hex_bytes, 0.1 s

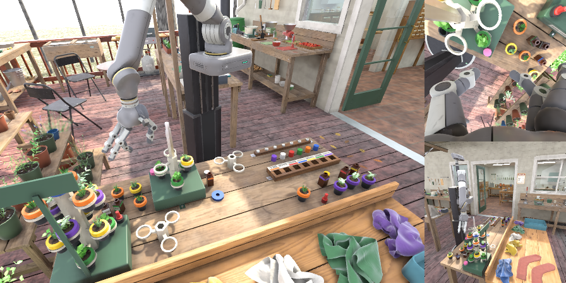R -310 495 743, -3 100 4, -74 0 -67, 63, tips 0 -45 176, 30 124 157, 0 42 178, -30 125 157. Base. Camera 1520, -1 55 83, 100 2 0

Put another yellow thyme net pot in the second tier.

77794B89F80185395A951800800800800800800800800800800800800800800800
